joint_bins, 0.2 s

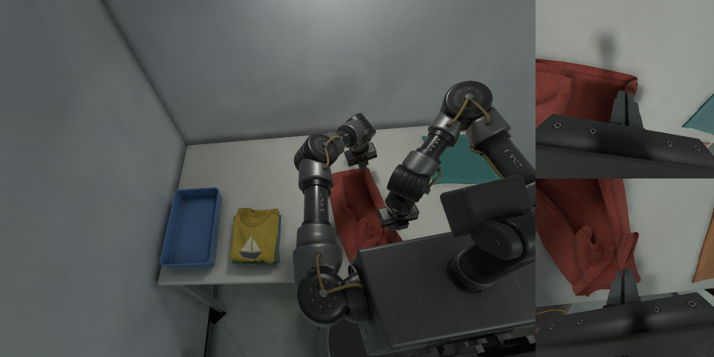R joints 105 -6 -108 132 -69 3 44, 306 -47 114, 0 -9 -100, 1 -100 9, 3. L joints 92 -7 -118 58 -53 20 -17, 603 -49 52, 2 -23 -97, 1 -97 23, 2. Torso joints 701. Base. Camera -55 301 1074, 56 3 -83, -15 -98 -14

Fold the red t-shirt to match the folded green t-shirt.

127 132 128 133 127 127 134 4 127 116 124 113 128 136 123 4 128 128 128 134
